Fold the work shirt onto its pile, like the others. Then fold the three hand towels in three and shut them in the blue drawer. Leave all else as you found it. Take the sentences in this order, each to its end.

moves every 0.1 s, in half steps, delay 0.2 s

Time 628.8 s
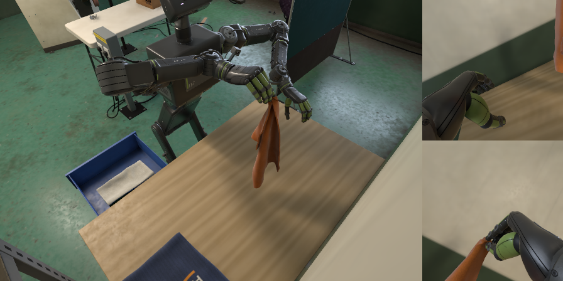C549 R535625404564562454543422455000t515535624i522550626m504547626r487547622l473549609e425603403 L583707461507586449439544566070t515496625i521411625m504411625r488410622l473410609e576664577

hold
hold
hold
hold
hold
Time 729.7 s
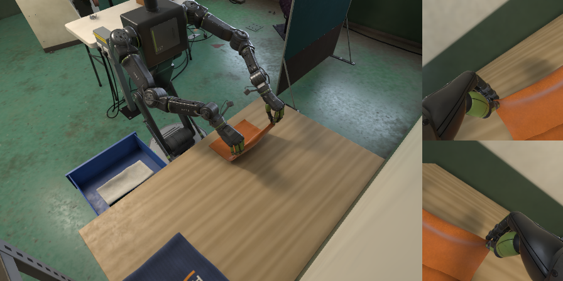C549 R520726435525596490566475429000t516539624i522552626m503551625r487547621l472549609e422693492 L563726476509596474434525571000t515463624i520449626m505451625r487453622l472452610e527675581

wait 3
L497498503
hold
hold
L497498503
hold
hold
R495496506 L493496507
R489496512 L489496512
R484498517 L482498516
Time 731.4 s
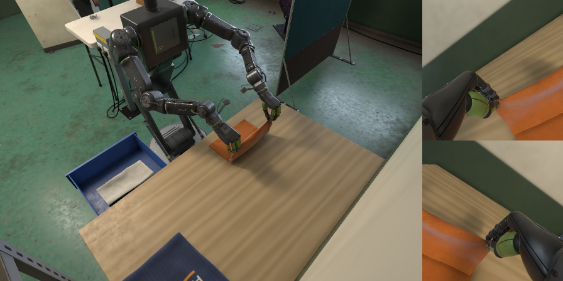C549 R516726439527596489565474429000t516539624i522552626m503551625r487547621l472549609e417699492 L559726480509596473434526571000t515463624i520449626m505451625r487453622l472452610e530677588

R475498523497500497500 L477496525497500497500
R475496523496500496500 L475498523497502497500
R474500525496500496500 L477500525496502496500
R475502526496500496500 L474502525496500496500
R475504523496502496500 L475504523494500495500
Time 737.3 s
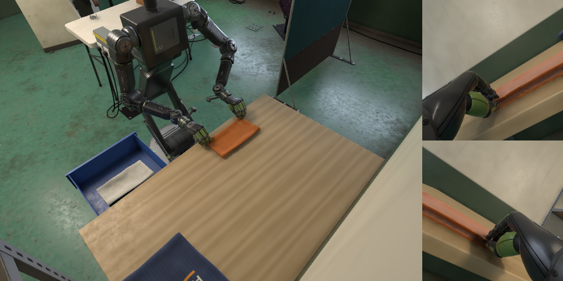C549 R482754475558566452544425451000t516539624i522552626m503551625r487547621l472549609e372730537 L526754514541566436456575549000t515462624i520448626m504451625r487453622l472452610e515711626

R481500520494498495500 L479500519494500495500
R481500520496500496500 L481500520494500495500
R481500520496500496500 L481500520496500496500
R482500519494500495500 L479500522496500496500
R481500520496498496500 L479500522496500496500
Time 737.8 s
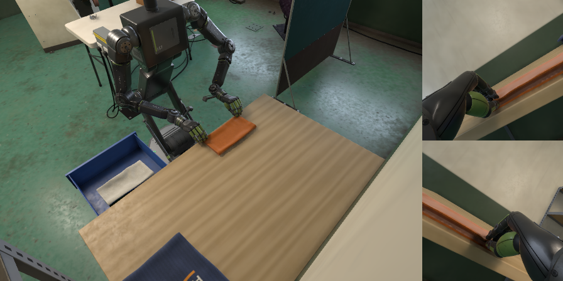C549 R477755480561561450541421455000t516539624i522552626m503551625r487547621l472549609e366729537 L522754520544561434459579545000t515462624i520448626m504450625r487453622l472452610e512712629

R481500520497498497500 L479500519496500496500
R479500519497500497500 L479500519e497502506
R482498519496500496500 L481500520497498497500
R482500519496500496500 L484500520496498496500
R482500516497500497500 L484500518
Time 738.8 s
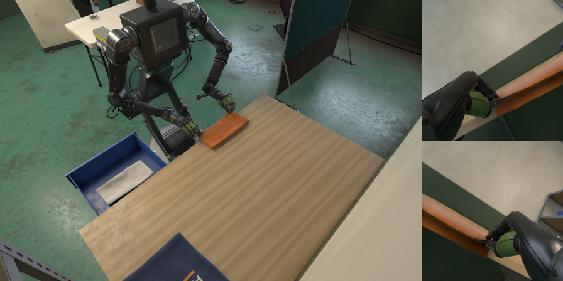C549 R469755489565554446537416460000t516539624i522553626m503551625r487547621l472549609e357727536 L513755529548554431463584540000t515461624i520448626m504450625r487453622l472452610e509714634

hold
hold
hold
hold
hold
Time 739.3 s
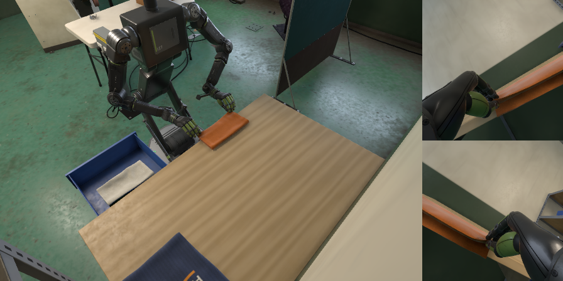C549 R469755489565554446537416460000t516539624i522553626m503551625r487547621l472549609e356727536 L513755529548554431463584540000t515461624i520448626m504450625r487453622l472452610e509714634

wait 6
R500498500499498499500 L497498500499500499500t504468484l500499500
R500500500498498496500t502521490i498489495m501501498r499508502l497508502 L496498502497500497500t502480491i500511495m500500498r499491501l498492502
R500500500498498496500t500492500i500513501m500515501r498522503l498519503 L496500502497500497500t500508500i501487501m499479501r498476502l496479503
R499498501497500497500t499469501i499528500m500534501r499535501l500533501 L497500503497500497500t499529501i500469500m499467502r500461501l501469501
R497498500496500496500t500463501i500528499m500529501r501531499l502530498 L499500501496500496500t499534500i499468499m500472500r500473500l503471498
R499500501496500496500t500472500l502520497 L499500501496500496500t500527500i499478498m500486499r502487498l503481497
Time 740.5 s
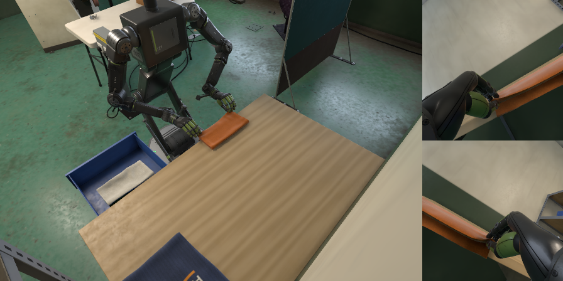C549 R469755489567552446536415462006t515538623i521558627m504560625r486561624l470562612e357726535 L512755529548552430465585539007t516463623i522442626m504439626r486438624l469438612e509715634

R499500501496500496500t500489499i500512499m501508499r501509498l502510498 L496500502496500496500t500511499i500491498m500491498r501493498l501489497
R497500503494500495500t500498499i500506499l501505499 L496500502494500495500i500497500
R497502503494500495500t500501500 L496500502494500495500m500495500
R497504503494498495500 L496502502494500495500
R499502504494498495500 L494504500494500495500
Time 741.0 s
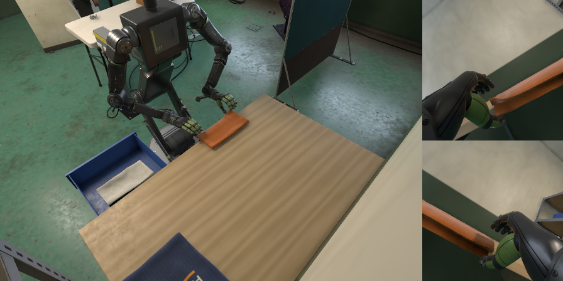C549 R469755489569546444532412466066t515506624i521587625m504587625r487588621l472590609e357726533 L512755530551546427468588534066t515494624i521413625m504413625r487413622l472411609e507716633

R497502503496498493500 L494504500494502495500t500499500
R497504506496498493500 L492502500494502495500
R499504507494500495500 L494504500493500496500
R500506506494500495500 L494506500493500496500
R500506506494498495500 L493506499494502495500
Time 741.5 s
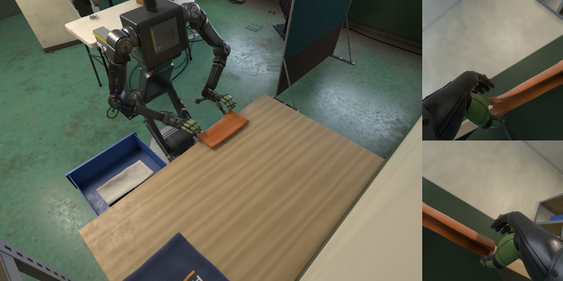C549 R468756490572540443527408471066t515506625i521588625m504588625r487588621l473590609e359726531 L510756530552540424473592530066t515494624i521413626m504412625r487412622l472411609e505717631

R500506506494498495500 L493506499494502495500
R500506506494498495500 L494506500494502495500
R502506504496498496500 L494506500496502496500
R501506501497500494500 L496506499496500496500
R501506501497500494500 L497506497496500496500
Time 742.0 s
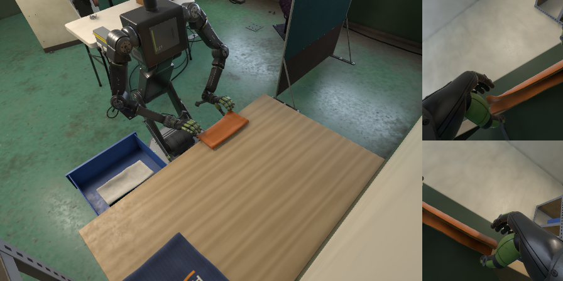C549 R469758492574533442523406476066t515506625i521588625m504588625r487588621l473590609e362727530 L509758529553533422478594525066t515494624i521413626m504412625r487412622l472411609e503719629

R501506501496500496500 L498506496496500496500
R504506498 L501504493
R507506496497500497500 L504504493497500497500
R507504493 L507504493
R510502490499500499500 L510504490499500499500
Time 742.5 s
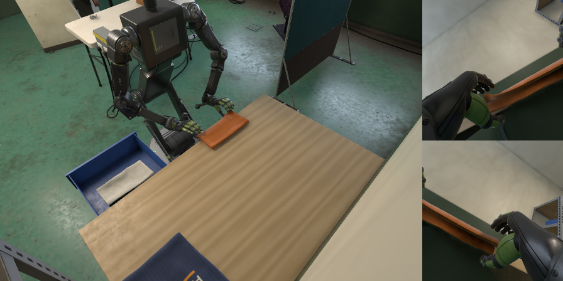C549 R470760492576528441519404479066t515506625i521588625m504588625r487588621l473590609e366728529 L509760528553529420481596521066t515494624i521413626m504412625r487412622l472411609e501721626

R511500488499500499500 L511502488499500499500
R511500488 L511500488499500499500
R511498488 L511498488
R511500488 L512498487
R511498488 L511498488
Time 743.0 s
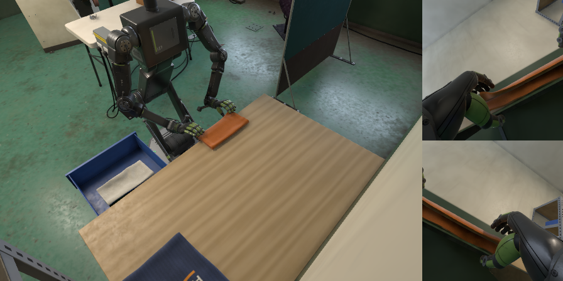C549 R473761488576526441518404480066t515506625i521588625m504588625r487588621l473590609e370728527 L512761525554526420482596520066t515494624i521413626m504412625r487412622l472411609e500722622

R510498490 L508498491
R504498493 L505498494
R501498499 L503498497
R500496500
hold
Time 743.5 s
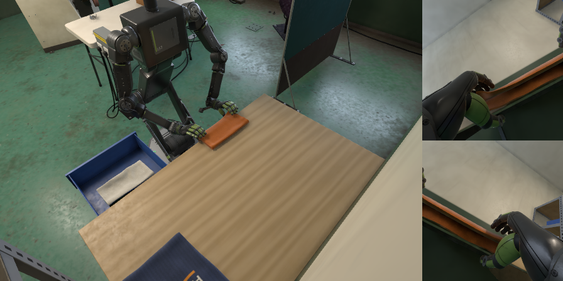C549 R475761486576527441518404480066t515506625i521588625m504588625r487588621l473590609e373728526 L514761522554526420482596520066t515494624i521413626m504412625r487412622l472411609e500721619

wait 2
Rt500505500i500494500m500495500r501494500l500496500 L499496501t500494500i500504500m500505500r500505500l501507501
hold
Ri500494500m500495500l500496500 L500496503t500494500m500505500r500505500l500506500
Rt500504500i500494500m500495500r500495500l500496500 L500496503t500495500i500504500m500505500r500505500l500504500
R497496503t500504500m500495500r500495500l500495500 Lt500496500i500504500m500505500r500505500l500504500
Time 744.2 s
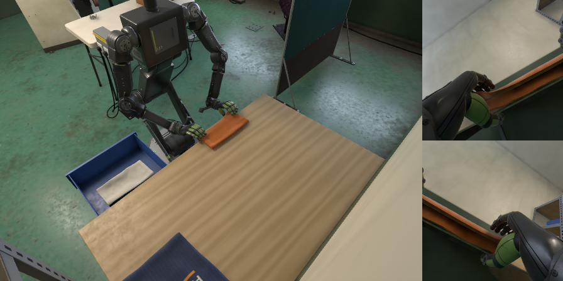C549 R475761486576527441518404480057t515510625i521582625m504583625r488583621l473586609e373728526 L514761522554527420482596520058t515489624i521416626m504416625r487416622l473417610e501721619

Rt500504500i500495500m500495500r500495500 L497496503t500496500i500504500m500505500r500505500l500505500
R496496502t500504500i500495500m500495500r500495500l500496500 L497494503t500496500i500505500m500505500r500505500
R496494502t500504500m500495500r500495500l500495500 L497494503t500496500i500505500m500505500r500505500l500504500
R497494503t500504500i500496500m500495500r500495500 Lt500496500i500505500m500505500r500505500l500505500
Rt500504500i500496500m499495500r500495500l500496500 L497496503t500496500i500506500m500505500r500505500
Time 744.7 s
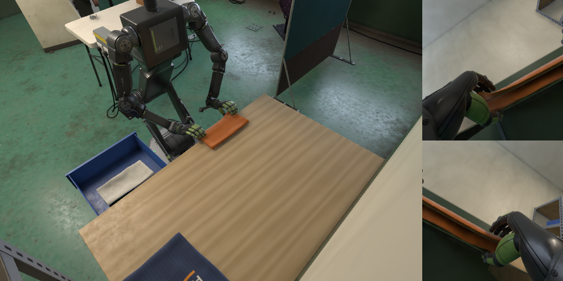C549 R475760486576527441518404480045t515516625i521575625m504576625r488576621l473579609e372728526 L514760522554527420482596520045t515483624i521422626m504424625r487424622l472423609e501721620

R497496503t500504500i500496500m499495500r500496500l500495500 L497494503i500506500m500505500r500505500l500504500
R497494503t500505500i500496500m500495500r500496500 L497494503t500496500i500506500m500505500r500505500l500505500
R497494503t500505500i500496500m500494500r500496500l500495500 L496494502t500496500i500506500m500505500r500506500l500505500
R499494501t500505500i500496501m500494500r500496500l500495500e499500510 Lt500496500i500506500m500505500r500506500l500505500
R497494503t500505500i500496501m500494500r500496500l500495500e499500510 L497494503t500496500i500506500m500506500r500506500l500505500
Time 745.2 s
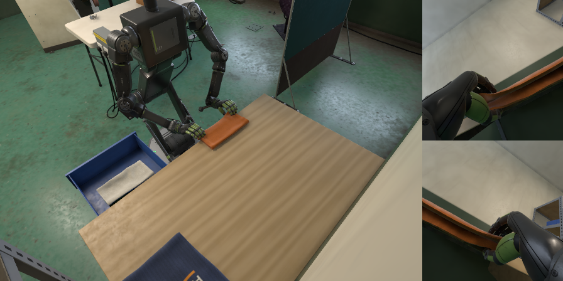C549 R475759486576527441518404480032t515522625i521569625m504568626r488569621l473572609e371728526 L514759523554527420482596520031t515477624i521431626m504432626r487431622l472430609e501721621

R497494503t500505500i500495500m500494500r500496500l500495500e497500503 Lt500496500i500507500m500506500r500506500l500505500
Rt500505500i500493500m500494500r500496500l500495500 L497496503t500496500i500507499m500506499r500506500l500505500
R497496503t500505499i500493499m500493499r500496500l500495500 L497494503t500496500i500507499m500506499r500506500l500506500
R497494503t500505500i500493500m500493499r500496500l500495500 Lt500495500i500506500m500506500r500506500l500506500
Rt500505500i500493500m500493499r500496500l500495500 L497496503t500495500i500505500m500505500r500506499l500506500
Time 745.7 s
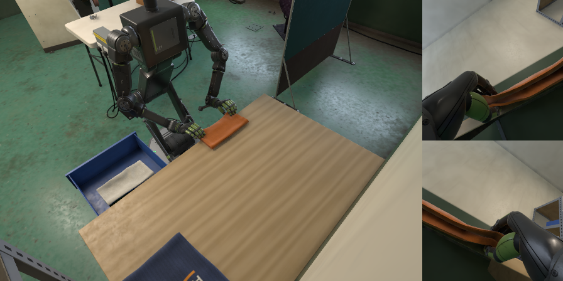C549 R474758487576527441518404480017t515529625i521561626m504561626r488563621l472564609e371728527 L514758523554526420482596520017t515472624i521441626m504439625r487440622l472438609e502720621

R496496502t500504500m500494499r500496500l500495500 L497496503t500495500i500506500m500506500r500506499l500506500
Rt500506500i500492499m500493499r500496500l500495500 L497496503t500495500i500508499m500507499r500506499l500506500
R497498503t500507499i500491498m500493499r500495500l500495500 Lt500494500m500507499r500506500l501506500
R499496501t500506500i500491498m501492499r500495500l500494500 L499498501t500492500i500509498m500508499r501506500
R499498501t501512497i499491497m501494497r500491500l500493500 L499498501t500495498i500506498m501504498
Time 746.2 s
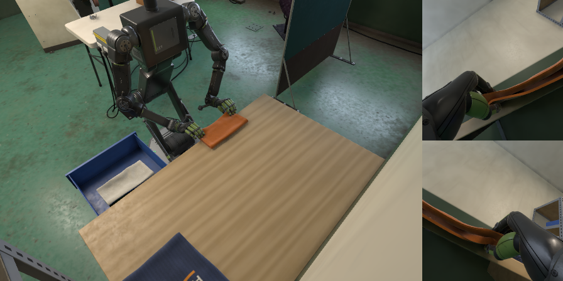C549 R474757487576526441518404480008t515532625i521555627m503555627r488557622l472556609e370728527 L513757523554526420482596520008t515468625i521445627m503445627r487448622l472448610e502720622

Rt502526491i498485494m501491495 Lt501481494i499513495m501508496
R499502501500500500500t504539483i497479491m501488493 Lt503468487i497520492m501511494
Rt505540481i497478490m501488494 Lt504460482i496524489m501514493
Ri497479490
hold
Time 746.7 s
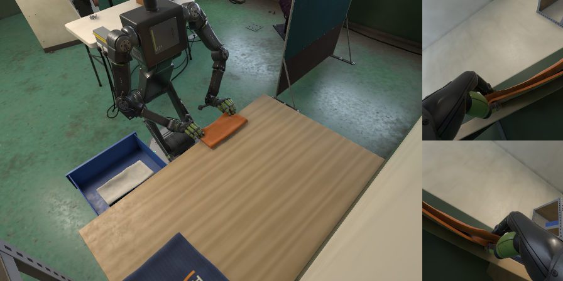C549 R474757487576526440518403481003t514533625i521551626m504552626r488549622l472549609e370728527 L513757524554526420482596520004t516466625i523448626m503447627r487450623l473451609e502720623

hold
hold
R499494501 L500496500
R499486501503500503500 L500488500501498501500
R500476500506500505500 L500476500503498506500
R501466499507500507500 L500468500506500508500
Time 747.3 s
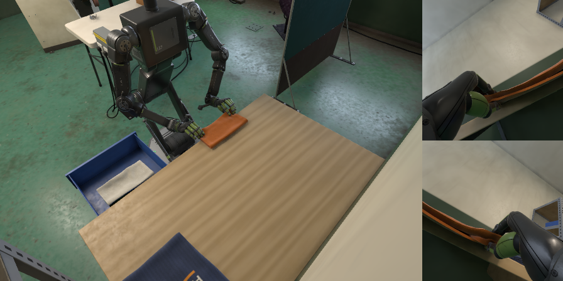C549 R474756487576526440518403481002t515535625i522552626m504552626r488548622l472548609e369728527 L513756523554526420482596520003t516466625i523448626m501448626r487451623l473451609e502720623

R503460497510502510500 L504460498510500510500r500501499
R507458496513502512500 L505456494513500512500e532476522
R507456493515500514500 L507456493515500514500
R508456491515500514500 L508456491515500514500
R508458491515500514500e496506543 L511456491513500512500
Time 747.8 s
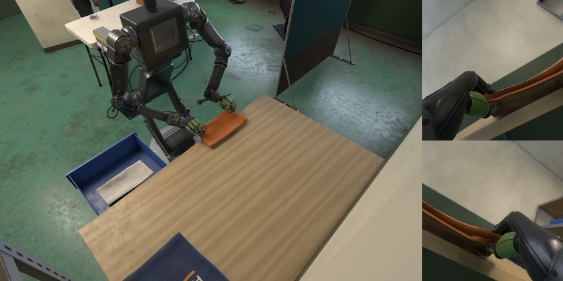C549 R475749486573537442525407472001t515535625i522551626m504551626r488547622l472548609e363727529 L514749523552537423474593527002t516466625i523448626m501449626r488453622l473451609e508716628

R507460493515500514500 L510456493513500512500
R505462494513500512500e515510558 L508460494513500512500
R504464493512500511500e517508538 L505464494512500511500
R505460491512500511500e510502495 L505462494512500511500t504461481
R507458493513500512500e498494446 L507460493513500512500
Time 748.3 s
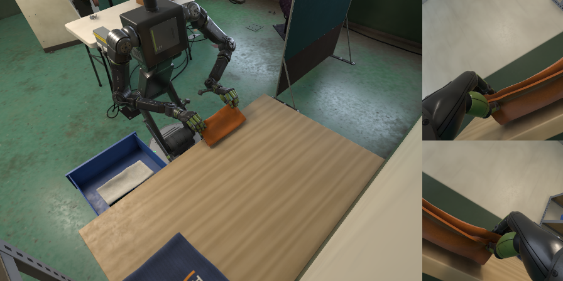C549 R477739484568553449536416460001t515534625i522551626m504551626r488547622l472548609e363729541 L516738521546553429463584539002t516466625i523449626m501449626r488453622l473451609e514710632

R507460493515500517500 L508458491515500514500
R507462493515500517500 L508458491515500514500
R508462494516500515500 L507458493515500514500
R507464496515500514500 L507460496513500512500
R506468497512498511500 L504466496512500511500
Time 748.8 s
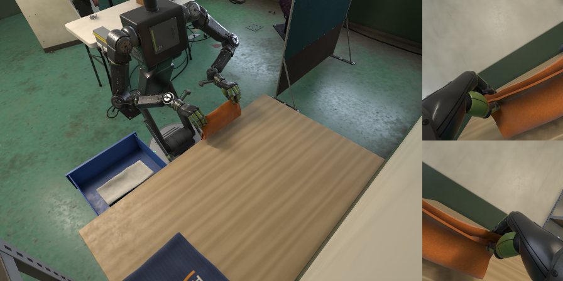C549 R479728482561566456545426451001t515534625i522551626m504551626r488547622l472548609e363727528 L518729519539567436454574549002t516466625i523449626m501450626r488453622l473451609e519705632

R503474497510498510500 L503474497509500508500
R501482499 L501482499506500505500
R500490500503500503500
hold
hold
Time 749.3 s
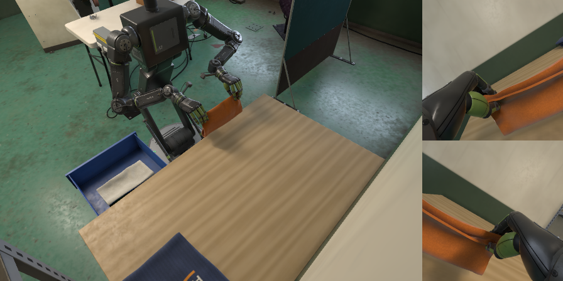C549 R481722481554576463552436444001t514534625i522551626m504551626r488547622l472548609e368724516 L520722518532576443448564556002t516466625i523449626m501450626r488453622l473451609e524701630

hold
hold
hold
hold
hold
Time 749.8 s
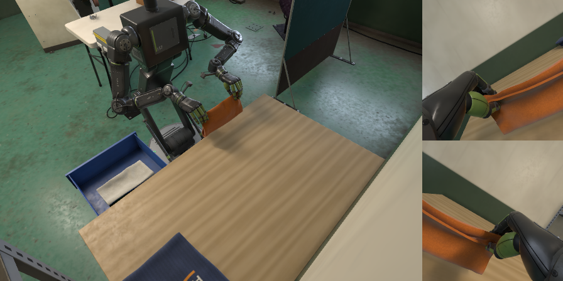C549 R481721481554576464553436444001t514534625i522551626m504551626r488547622l472548609e368724516 L520721518532576443448564556002t516466625i523449626m501450626r488453622l473451609e524701629

hold
hold
hold
B495493500
B488482500
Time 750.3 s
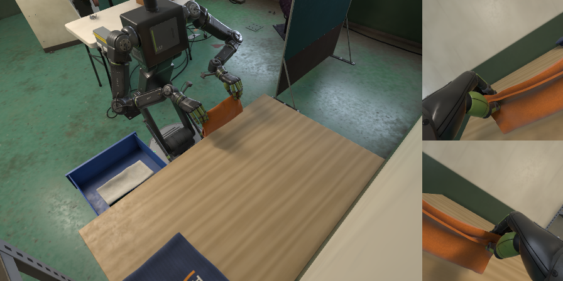C549 R481721481554576464553436444001t514534625i522551626m504551626r488547622l472548609e368724516 L520721518532576443448564556002t516466625i523449626m501450626r488453622l473451609e524701630

B480470501
B473460501
B468453500
B467451500
B468452501
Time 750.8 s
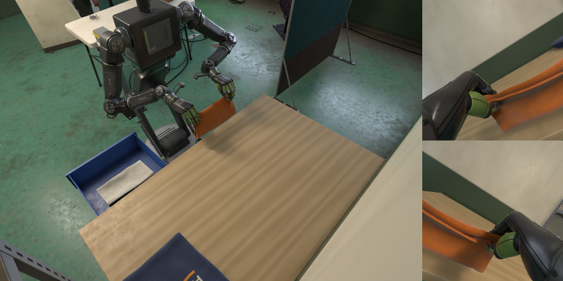C549 R468721479554576464553436444001t514534625i522551626m504551626r488547622l472548609e353724514 L507722516532576443447564556002t516466626i523449626m501450626r488453622l473451609e510701627

B471457501
B477466500
B485477500
B493489500
B498494500
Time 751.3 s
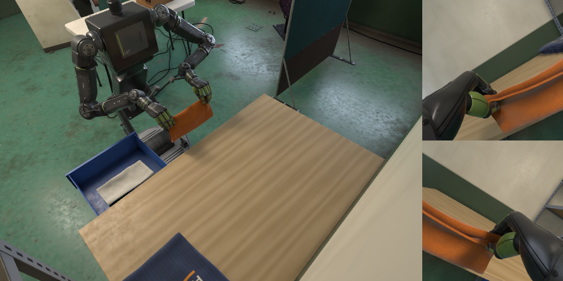C549 R438721475554576464552436444001t514534625i522551626m504551626r488547622l472548609e326724509 L477721511533576444448564556002t516466625i523449626m501450626r488453622l473451609e482701623

B500490500
B499481500
B498472500
B497463500
B497455499
